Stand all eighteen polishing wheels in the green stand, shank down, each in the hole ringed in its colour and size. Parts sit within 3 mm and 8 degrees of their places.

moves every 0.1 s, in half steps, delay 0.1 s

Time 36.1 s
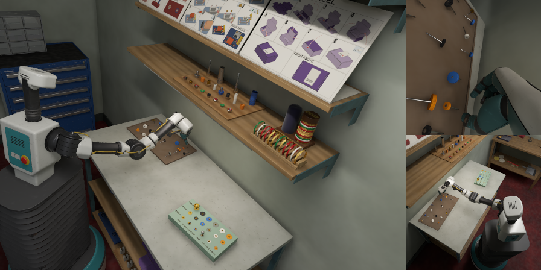C535 R506782639531594513462500592018t515524624i515570626m507543574r490540566l478539560e439752568

B512518571
B511516563
R497494495 B509513554
B507510542
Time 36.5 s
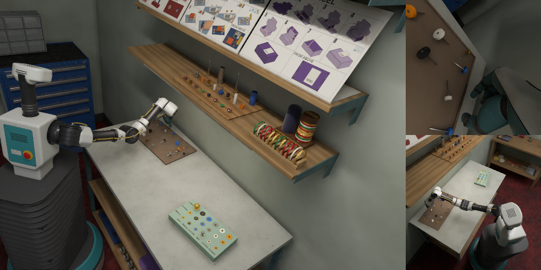C535 R472782685528594520442500581018t515524624i515570626m507543574r490540566l478539560e421752602

B505507528
hold
hold
hold
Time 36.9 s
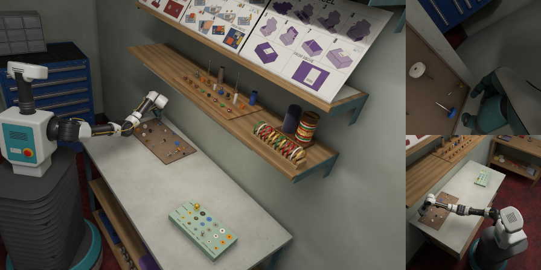C535 R460782697526594522437500577018t515524624i515570626m507543574r490540566l478539560e417752608

hold
hold
hold
hold
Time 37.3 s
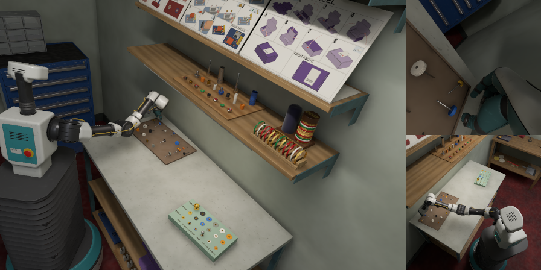C535 R460782696526594522437500577018t515524624i515570626m507543574r490540566l478539560e417752608

hold
R505514493500502500500
R510534490500504500500
R512550489
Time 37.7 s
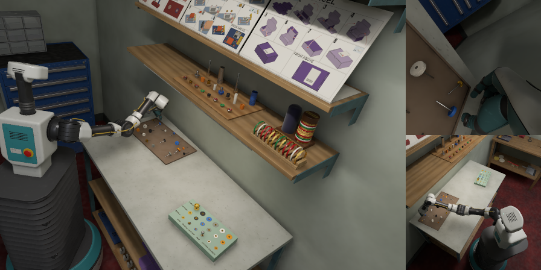C535 R461784696526594521437500578018t515524624i515570626m507543574r490540566l478539560e417753608

R506548491500504498500
R503536493
R497522496
R497506496
